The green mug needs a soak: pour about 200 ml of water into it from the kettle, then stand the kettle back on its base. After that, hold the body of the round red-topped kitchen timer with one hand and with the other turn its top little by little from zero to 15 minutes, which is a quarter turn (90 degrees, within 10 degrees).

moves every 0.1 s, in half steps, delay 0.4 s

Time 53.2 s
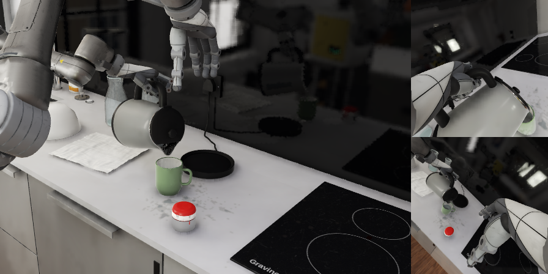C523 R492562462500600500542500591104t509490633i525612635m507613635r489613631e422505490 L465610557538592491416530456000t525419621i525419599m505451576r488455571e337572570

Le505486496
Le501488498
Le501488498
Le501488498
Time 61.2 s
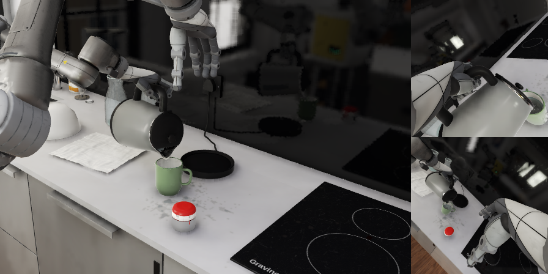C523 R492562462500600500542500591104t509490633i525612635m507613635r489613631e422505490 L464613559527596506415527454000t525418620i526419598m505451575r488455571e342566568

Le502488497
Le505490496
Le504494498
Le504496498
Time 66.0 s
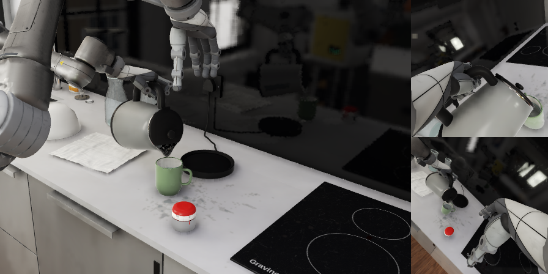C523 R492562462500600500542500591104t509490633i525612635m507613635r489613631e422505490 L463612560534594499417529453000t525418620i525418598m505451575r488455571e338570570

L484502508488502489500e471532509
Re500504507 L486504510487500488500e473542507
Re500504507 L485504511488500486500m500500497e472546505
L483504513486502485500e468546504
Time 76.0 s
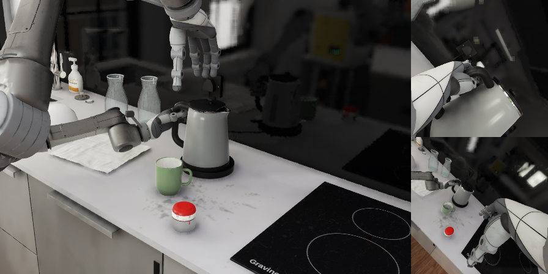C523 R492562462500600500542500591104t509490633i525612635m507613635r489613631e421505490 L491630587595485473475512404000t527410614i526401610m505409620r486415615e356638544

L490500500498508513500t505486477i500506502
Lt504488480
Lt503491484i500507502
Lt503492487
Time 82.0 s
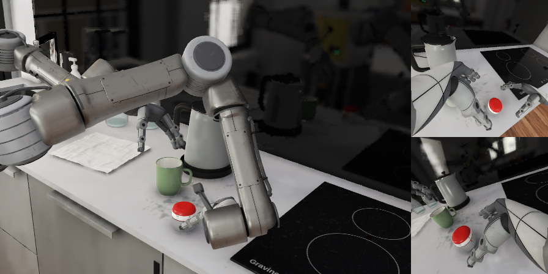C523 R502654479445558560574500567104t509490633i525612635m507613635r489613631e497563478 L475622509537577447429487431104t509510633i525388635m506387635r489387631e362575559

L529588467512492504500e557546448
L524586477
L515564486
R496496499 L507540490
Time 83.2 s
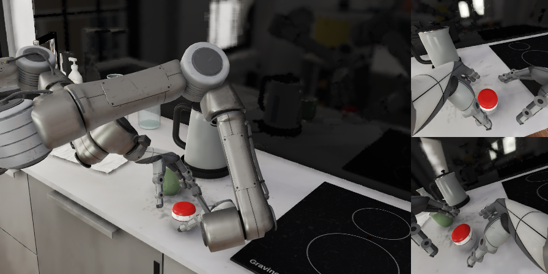C523 R502655479445557560574500567104t509490633i525612635m507613635r489613631e497564479 L486647493539588473443500418104t509510633i525388635m506387635r489387631e384583541

hold
hold
hold
L498498499
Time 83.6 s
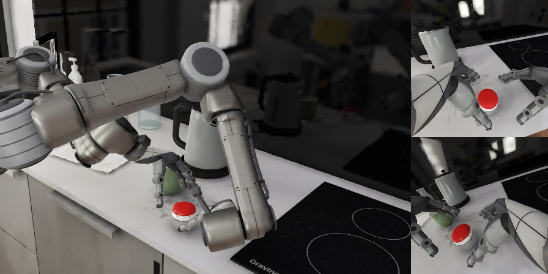C523 R502655479445558560574500567104t509490633i525612635m507613635r489613631e497564479 L486647494539588473443500418104t509510633i525388635m506387635r489387631e384583541

Li499500500m500506500r499501500
Li496500500m499530495r499520501
Li493500500m499556474r499551488
Li493500500m500553454r500565456
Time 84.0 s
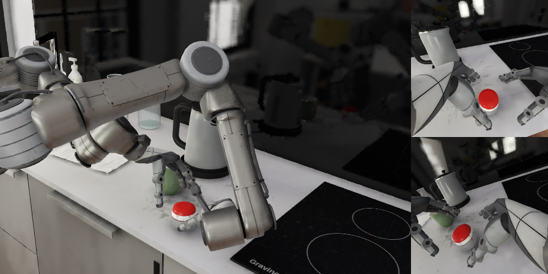C523 R502654479445558560574500567104t509490633i525612635m507613635r489613631e496563479 L486647494539588473443500418104t509510633i525388635m506387635r489387631e383583541

Lm502531454r501544445
Lm501510472r501517459
hold
Lm500501497r501501493
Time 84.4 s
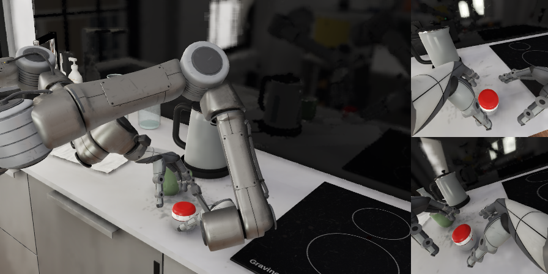C523 R502654479445558560574500567104t509490633i525612635m507613635r489613631e496563479 L486647494539588473443500418083t509510633i519388635m505434619r488426626e383583541

Lr500499495
Ri499500500m500495500r500499500 Lr500499497
Ri496500500m499469495r499481501
Ri494500500m499443473r499449488
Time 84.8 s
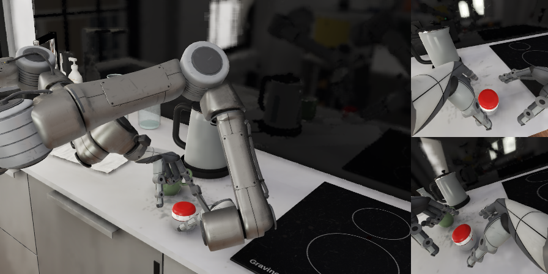C523 R502654479445558560574500567104t509490633i525612635m507613635r489613631e496563479 L486647494539588473443500418073t509510633i517389635m506453581r489457575e383583541

Ri493500499m500445455r500435456
Rm501469454r501455445
Rm501491477r502483459
Rm501497492
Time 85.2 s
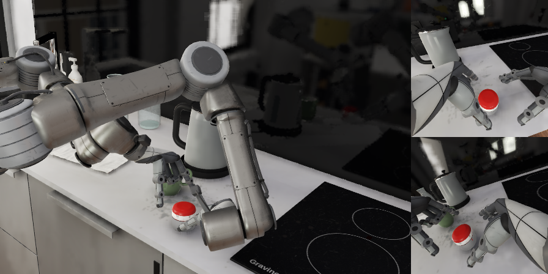C523 R502654479445558560574500567096t509490633i522612635m506591633r488600632e496563479 L486647494539588473443500418072t509510633i517389635m507453581r489456571e383583541

Rm500500495r501500493
R496498499t501503501i500501500m500500495 Lt501497501i500502501
R491504506t501507501i500498500r500501497e498514513 L500508497t501493501i500505501
R482514514e491530530 L505520493t502490501i500508501
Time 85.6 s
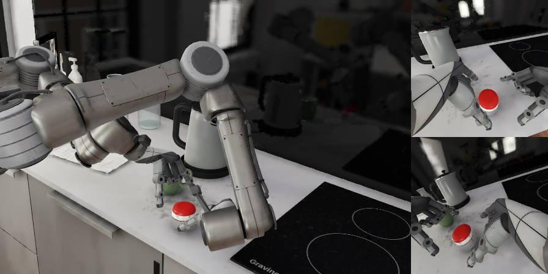C523 R502654479445558560574500567071t509490633i517608636m507547585r489543577e496563479 L486647494539588473443500418072t509510633i517389635m507453581r489456571e383583541

R475522524i500497500e481546543 L507528493t502490500i500505500
R471526526t501503500i500496500e473550552 L507528493t500498499i499503499
R473522527t501503500e472548546 L507522493t500498500i499503500
R474520523t501503500i500497500e472540542 L506520492t500498500i500502500
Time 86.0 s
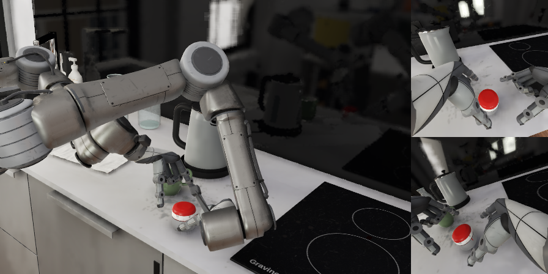C523 R501655480445558560574500567065t509495634i517606636m507547580r490544572e496566482 L486648494539588473443500418065t510505634i517393636m507453581r489456571e384584540

R475518521t500502500i500498500e472538539 L506518492t501488500i501510501m500500498r500500498
R476518523t500512501i500488501m500500498r500500498e473536535 L506518492t500499500i500502500m500500499r501500500
R479518519t500501500i499500500m500501500r499500500e472536532 L503510495t500494500i500506500r500500499
R481516516t500506500i500495500m500500499r500500499e477530525 Lt499505500i499497500m500500501r500500501
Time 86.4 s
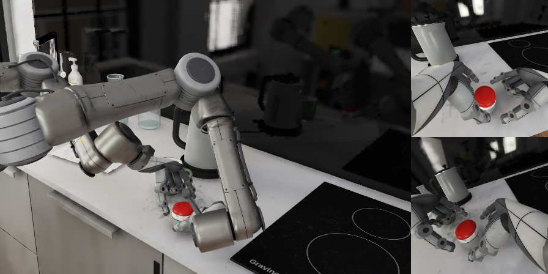C523 R496660486445558560574500567059t510499634i517602636m507547580r490544572e490575491 L489654493538588473443500418056t511499634i516399636m507453581r489456571e386588538

R487508511t499495499i500506499m500500501r500500501e487518515 Li500497500
hold
hold
Rm500500501
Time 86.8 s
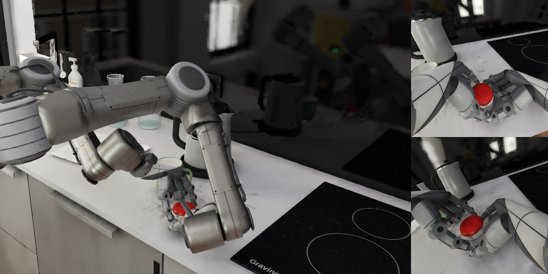C523 R492665490445558560574500567050t511505635i516596636m507547579r489544571e485582498 L490658491538588473443500418047t512492634i516405636m507453580r489456571e387591536

Rt500501500i500499500 Li500499500
Rt501504500i500496500 Lt501497500i500502500
hold
Rt501504500i500496500 Lt501497500
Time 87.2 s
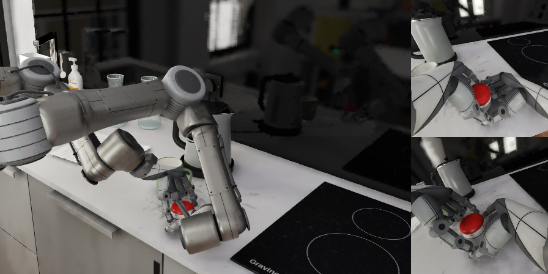C523 R491665491445557561574500567056t511502634i516600636m507547580r489544571e484582498 L490657491539588473443500418053t511497634i516401636m507453580r489456571e387590536

Rt501504500i500496500 Lt501496500i500503500
Rt501504500i500496500
Rt501504500i500496500 Lt501496500
Rt501504500i500496500 Lt501497500i500503500
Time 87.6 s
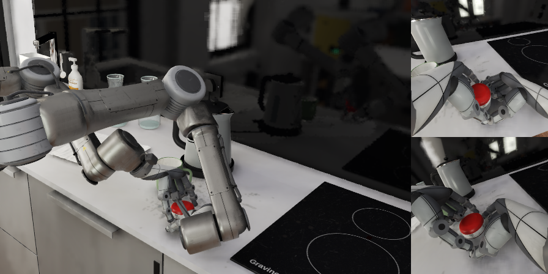C523 R491665491445557560574500567050t511505634i516597636m507547581r489544571e484582498 L490657491539588473443500418050t511494634i516403636m507453580r489456571e387590536

Rt501504500i500496500 Lt501497500
Ri500496500 Lt501497500i500503500
Rt501503500i500495500 Lt501497500i500503500
Ri500501500
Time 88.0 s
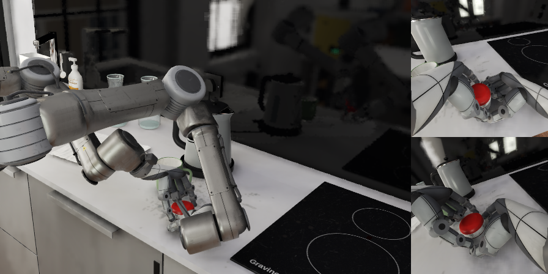C523 R491665491445557561574500567043t512510634i517592636m507547581r489544571e484582498 L490657491539588473443500418045t512490634i516406636m507453580r489456571e387590536

Rt500499500i500499500 Lt501498500i500503499
Rt500509500i500490499m500500498r500500499 Lt500498500i500503499
Rt501520498i502478497m500500496r500500497 Li500499500
Rt502529495i503472494 Lt500499500i500503500
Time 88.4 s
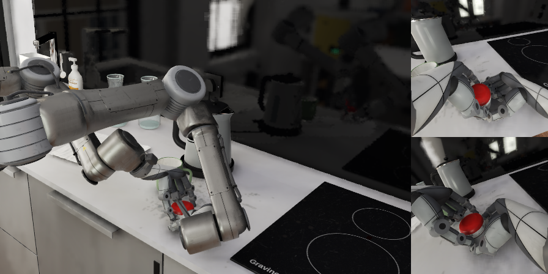C523 R491665491445557561574500567038t512513634i516588636m507547581r489544571e484582498 L490657491539588473443500418039t512487634i516409636m507453580r489456571e387590536

Rt502528495m500500497r500500497 Lt500488499i501515499m500500498r500500498
Rt502529494i503471494m500500497r500500497 Lt501478496i502526496m500500496r500500497
Rt502529494m500500497r500500497 Lt502472495i503528495r500500497
Rt502529494m500500497r500500497 Lt502473495m500500497r500500497
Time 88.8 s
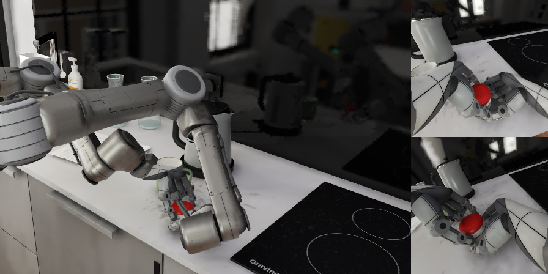C523 R491665491445557560574500567036t513514634i516586635m507547578r489544569e484582498 L490657491539588473443500418038t513486634i516410635m507453580r489456571e387590536

Rt502529494m500500497r500501497 Lt502472494i503529494m500500497r500500497
Rt502529494m500500497r500501497 Lt502472494i502529494m500500497r500500497
Rt502529494m500500497r500501497 Lt502472494m500500497r500500497
Rt502529494m500500497 Lt502472494m500500497r500499497
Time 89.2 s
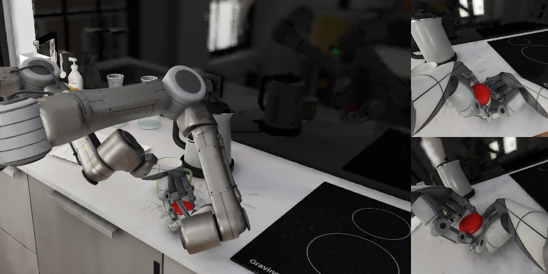C523 R491665491445557560574500567035t513515634i517586635m507547574r489544566e484582498 L490657492539588473443500418034t513484634i517414635m507453577r489456568e387590536

Rt502529494m500501497r500501498 Lt502472494m500500497r500499497
Rt502529494 L497498500500504500500t502472494m500500497r500499497
Rt502529494m500501499r500501499 L497498500500510500500t502472494m500500497r500499498
Rt502529494 L497498500500520500500t502472494m500499498
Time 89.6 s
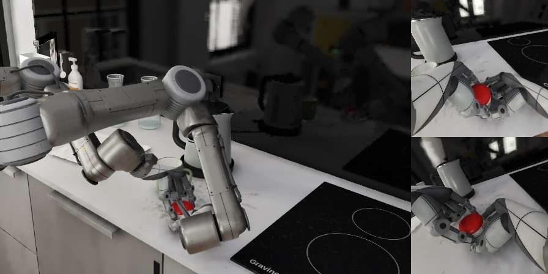C523 R491665491445557561574500567035t513515634i517586635m507547571r489545562e484582498 L490657491539588473443500418034t513483634i517414635m507453573r489456565e387590536

Rt502528494 L497498500500526500500t502472494m500499498r500498499
Rt502529494i502471494 L499498502500532500500t502472494
Rt502529494 L499498502498534499500t502472494e487492518
Rt502529494 L499498502498534499500t502472494
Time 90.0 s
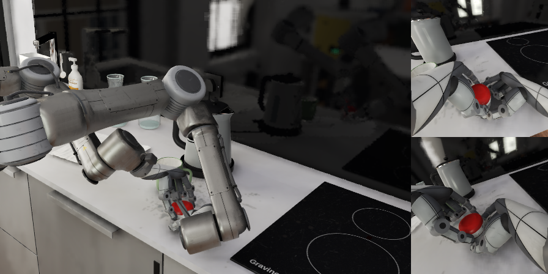C523 R491665491445558561574500567036t513515634i517586635m507548568r489546560e484582498 L490657491537588471439500421034t513483634i516413635m507453569r489455561e386590538

Rt502528494 L499498502501534498500t502472494
Rt502529494 L499496502501532498500t502472494
R497498498t502528494 L499498502500530500500t502472494
Rt502528494 L499498502500526500500t502472494
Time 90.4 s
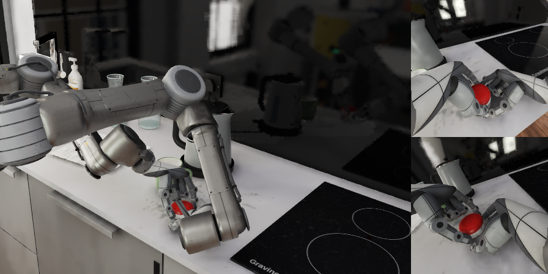C523 R491665491445557561574500567036t513515634i516586635m507548568r489546560e484582498 L490657491530588464423500436035t513484634i516414635m507452568r489453560e383588541

Rt502528494 L499496502501518498500t502472494e502480497
Rt502528494 L499496502500510497500t501472494
Rt502528494 Lt501472494
Rt501528494 Lt501472494
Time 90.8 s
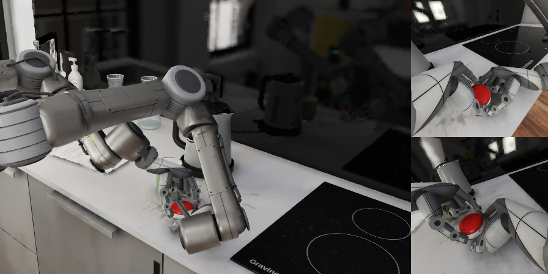C523 R491665491445558561574500567036t513515634i515586635m507548568r489546560e484582498 L490657491523588459413500451035t513484634i516414635m507452567r489453560e382586543

Rt501528494 Lt501472494
Rt501528494 Lt501477496i503523496
Rt501528494 Lt500491499i501509499
Rt501528494 Lt500501500i500499500
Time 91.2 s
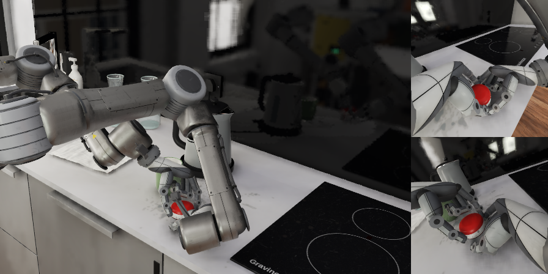C523 R491665491445557561575500567036t513516634i515586635m507548568r489546560e484582498 L490657491520588457409500459035t513484634i516414635m507452567r489453560e382584543

Rt501528494 L497498500
Rt501528494 Li500499500
Rt501528494 Lt500499500i500499500
Rt501528494 Lt500501500i500497500
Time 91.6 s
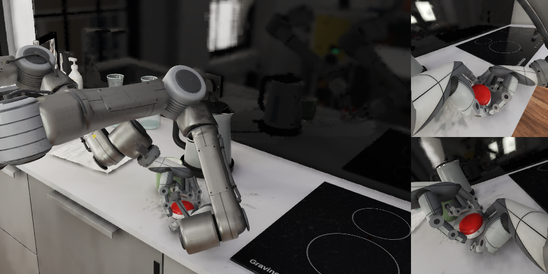C523 R491665491445557561574500567036t513516634i516586635m507548568r489546560e484582498 L490657491520588457409500459036t513485634i515414635m507452567r489453560e382584543

Rt500528494 Lt499504500i500495500m500501503r500501503
Rt500528494 Lt499504500m500501507r500501505
Rt500528494 Li501496500m500501509r500501506
Rt500528494 Lt500501500i501495500m500501508r500501506
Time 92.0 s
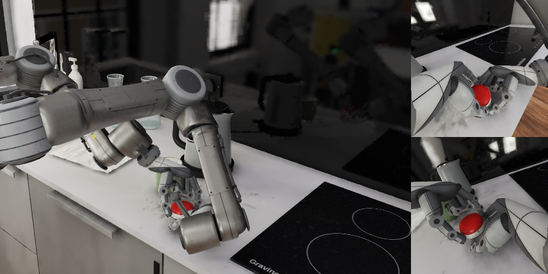C523 R491665491445558561574500567036t513515634i516586635m507548568r489546560e484582498 L490657492520588457409500459039t512488634i515412635m507452567r489453560e382584543

Rt500528494 Lm500500505r500501505
Rt500528494 Lt500499500i500495500m500500503r500502504
Rt500528494 L497498498502494501500i500494500
Rt500528494 L497498498502484501500
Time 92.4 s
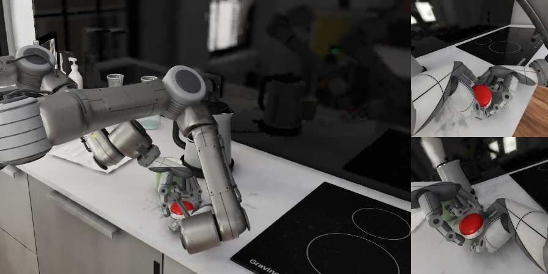C523 R491665491445558560574500567036t513515634i516586635m507548568r489546560e484582498 L490657492520588457409500459043t512491634i516410635m507453576r489454566e382584543

Rt500528494 L497498498500474500500i500494500r500500501
Rt500528494 L495500497500466500500
Rt500528494 L495500497500462500500i499494500
Rt500528494 L495498497500462500500e516516482
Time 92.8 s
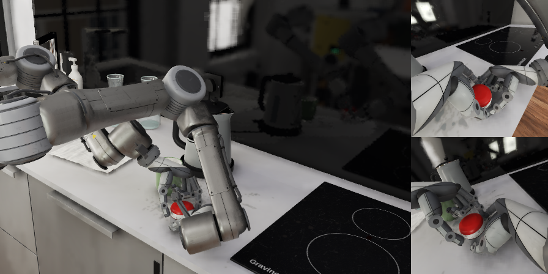C523 R491665491445557560574500567036t513515634i516586635m507548568r489546560e484582498 L490657492520588458410500457043t512491634i517409636m507453580r489456571e382584542

Rt500529494i504471494 L493498495500462500500i500501500
Rt499529494 L495498494501462498500i500504500
Rt499529494 L496498495501468498500
Rt499529494 L495500497500478500500
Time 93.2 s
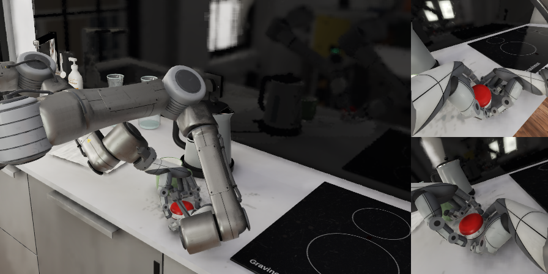C523 R491665491445557560574500567036t513515634i516586635m507548568r489546560e484582498 L490657492530588463423500436046t512491634i516404636m507453580r489456571e383589541

Rt499529494 L497498498502488501500
Rt499529494
Rt500529494
Rt500529494
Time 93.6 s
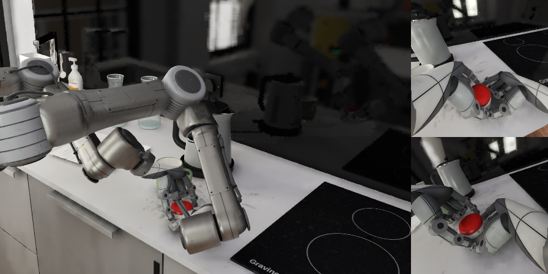C523 R491665491445558560574500567036t513515634i518586636m507548568r489546560e484582498 L490657492538588472440500420044t512491634i516407636m507453580r489456571e386592537

Rt500529494
Rt500529494
Rt500529494 L497498498
Rt500529494 L498498496
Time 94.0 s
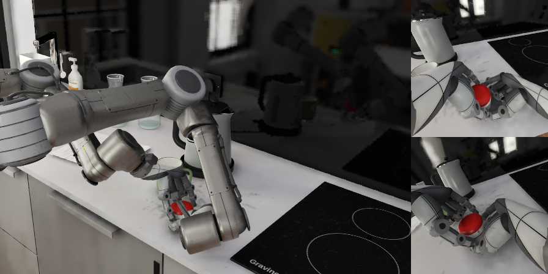C523 R491665491445558560574500567036t513515634i518586636m507548568r489546560e484582498 L490657492539588474443500418044t512491634i516407636m507453580r489456571e387592536

Rt500529494
Rt500529494
Rt500529494
Rt500529494
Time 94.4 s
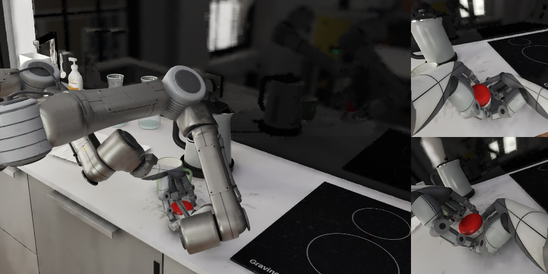C523 R491665491445558560574500567036t513515634i518586636m507548568r489546560e484582498 L490657491539588474443500418044t512491634i516407636m507453580r489456571e387592536

Rt500529494 Lt500499500i500502500
Rt500529494 Lt500497500i500504500
Rt500529494 Li500504500
Rt501529494 Li500504500
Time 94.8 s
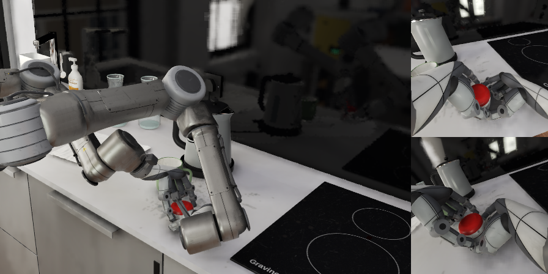C523 R491665491445558560574500567036t513515634i518586636m507548568r489546560e484582498 L490657491539588474443500418044t512490634i516407636m507453580r489456571e387592536

Rt501529494 Lt500498500i500505500
Rt501529494 Li500499500
Rt501529494 Lt500498500i500499500
Rt501529494 Lt500498500
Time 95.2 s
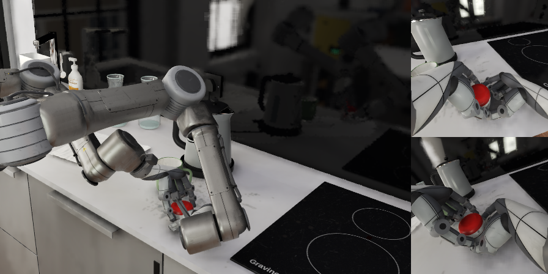C523 R491665491445558560574500567036t513515634i518586636m507548568r489546560e484582498 L490657491539588474443500418040t512489634i516411636m507453580r489456571e387592536

Rt501529494 Lt500498500
Rt501529494 Lt500498500
Rt501529494
Rt501529494 Lt500498500
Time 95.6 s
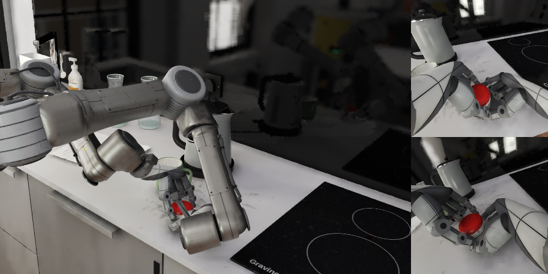C523 R491665491445558560574500567036t513515634i518586636m507548568r489546560e484582498 L490657491539588474443500418039t512487634i516410636m507453580r489456571e387592536

Rt501529494 Lt500494499i501509499r500500499
Rt501529494 Lt501483498i502520498m500500497r500500497
Rt501529494 Lt502473495i503529495
Rt501529494 Lt501473495i502527495m500500496r500500497
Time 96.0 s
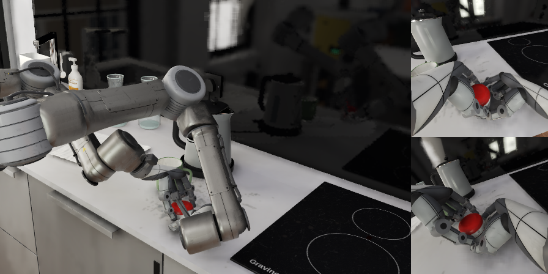C523 R491665491445558560574500567036t513515634i518586636m507548568r489546560e484582498 L490657491539588474443500418038t513486634i516410636m507453580r489456571e387592536

Rt501529494 Lt502471494i502528494m500500497r500500497
Rt501529494 Lt502471494m500500497r500500497
Rt502529494 L496498499500504500500t502471494m500500497r500500497
Rt502529494 L497498500500508500500t502471494m500500497r500499497e497494505
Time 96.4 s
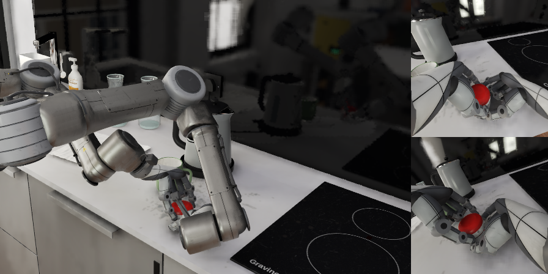C523 R491665491445558560574500567036t513515634i518586636m507548568r489546560e484582498 L490657491539588474443500418034t513484634i517414635m507453577r489456569e387592536

Rt502529494 L497498500498516499500t502471494m500500497r500499497e492492511
Rt502529494 L497498500500524500500t502471494m500500497r500499497
Rt502529494 L496498502500530500500t502471494m500499497
Rt502529494 L498498503500534500500t502471494r500499498
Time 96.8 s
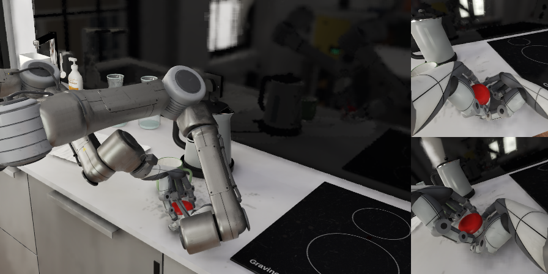C523 R491665491445557560574500567036t513515634i518586636m507548568r489546560e484582498 L490657491538588473442500419033t513483634i517414635m507453573r489456565e387591537

Rt502529494 L499498502500536500500t502471494m500499498
Rt502529494 L500498503500536500500t502471494m500499499r500499499
Rt502529494i502471494 L500498503498536499500t502471493e493480510
Rt502529494 L499498502498534499500t502472494
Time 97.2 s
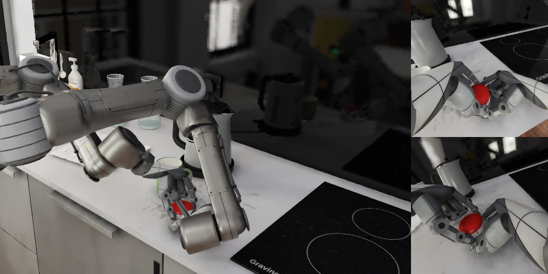C523 R491665491445557561574500567036t513515634i517586636m507548568r489546560e484582498 L490657491533588467429500430034t513483634i516414635m507453569r489455562e384589540

Rt502528494 L498498503501530498500t502472494
Rt502528494 L499496502501522498500t502472494
Rt502528494 L498496503501514498500t502472494
Rt502528494 Lt502471494
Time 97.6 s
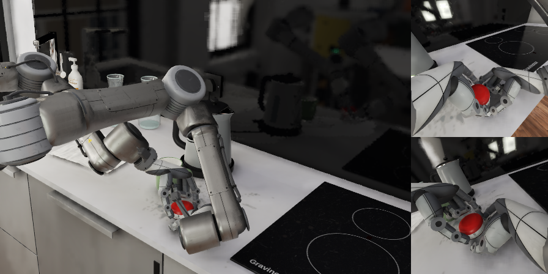C523 R491665491445557561574500567036t513515634i516586635m507548568r489546560e484582498 L490657491524588459414500449034t513484634i516414635m507451568r489454560e382586542

Rt502528494 Lt502471494
Rt501528494 L499498502500502500500t502471494
Rt501528494 Lt501471494
Rt501528494 Lt501471494
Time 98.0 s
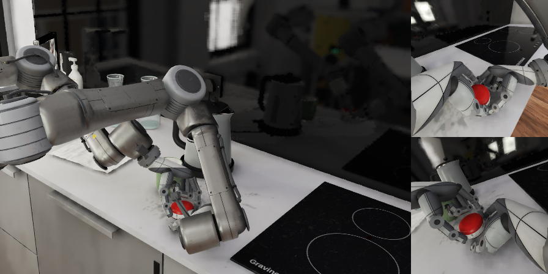C523 R491665491445557561575500567036t513515634i516586635m507548568r489546560e484582498 L490657491519588457408500461035t513484634i516414635m507451568r489454560e382584542

Rt501528494 Lt501471494
Rt501528494 Lt501484498i502516498
Rt501528494 Lt500499500i500502500
Rt501528494 Lt500501500i500499500
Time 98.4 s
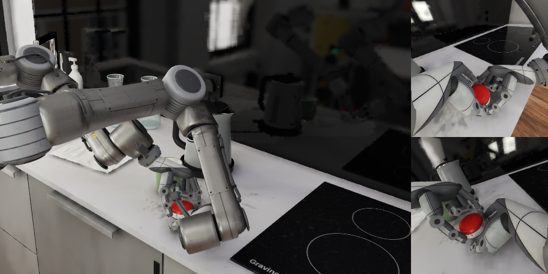C523 R491665491445557561575500567036t513516634i516586635m507548568r489546560e484582498 L490657491518588456408499461035t513484634i516414635m507451568r489454560e383583542

Rt501528494
Rt501528494 Lt500499500i500499500
Rt501528494 Lt500499500i500499500
Rt501528494 Lt500503500i500495500
